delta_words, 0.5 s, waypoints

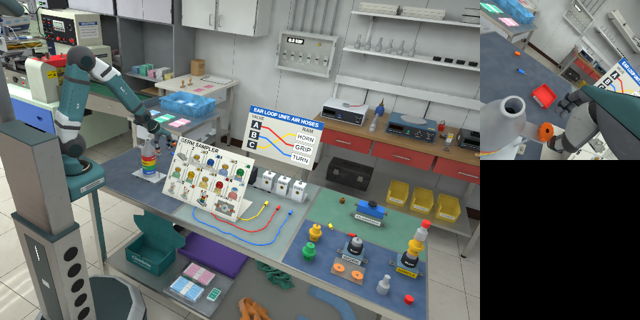R -331 748 1479, 0 100 0, 70 0 71, 43, tips 8 17 124, 24 75 126, 6 75 125. Base. Camera 1786, 4 47 88, 100 -9 0

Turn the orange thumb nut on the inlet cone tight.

R left 16 away 4 ccw 2 open 3t512498501m500501500 B500500500
